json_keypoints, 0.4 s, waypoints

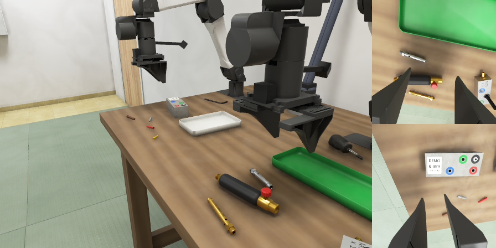R 403 -291 117, 0 3 -100, 0 100 3, 34. L 397 294 111, 2 2 -100, -4 100 1, 75. Camera 774 597 325, -43 -82 -37, -88 47 -3
{"right": {"points": [402.5, -295.4, 237.1, 403.1, -318.3, 116.3, 403.1, -264.6, 118.1]}, "left": {"points": [395.5, 292.2, 231.1, 395.4, 341.5, 111.8, 399.3, 246.6, 110.4]}}

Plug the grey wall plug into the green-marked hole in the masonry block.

{"right": {"points": [452.3, -255.6, 203.6, 464.8, -276.6, 83.1, 442.0, -227.9, 84.2]}, "left": {"points": [395.5, 292.2, 231.0, 395.4, 341.4, 111.8, 399.3, 246.5, 110.4]}}
